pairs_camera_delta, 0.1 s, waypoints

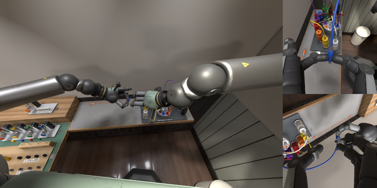R 1 48 486, -49 18 85, -84 -35 -41, 29, tips 0 -24 144, 23 41 147, 0 23 147, -23 41 146. L -77 41 593, 77 32 55, 15 75 -64, 4, tips 0 12 129, 23 -83 144, 0 -9 130, -23 -78 145. Base. Camera 1512, 0 -69 -72

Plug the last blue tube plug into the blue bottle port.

R: position x=-37 y=-8 z=+19 rotation rx=-2.1 ry=+2.9 rz=+6.5 grip=-1 thumb thumb_x=+0 thumb_y=-1 thumb_z=+0 index index_x=+0 index_y=+0 index_z=+0 middle middle_x=+0 middle_y=+0 middle_z=+0 ring ring_x=+0 ring_y=+1 ring_z=+0 | L: position x=-1 y=+0 z=-1 rotation rx=+0.1 ry=-0.4 rz=+0.4 grip=-4 thumb thumb_x=+0 thumb_y=-17 thumb_z=-11 index index_x=+0 index_y=-4 index_z=-3 middle middle_x=+0 middle_y=+27 middle_z=-22 ring ring_x=+0 ring_y=+0 ring_z=+0 | base forward=+0 left=+1 turn_left=+0.0
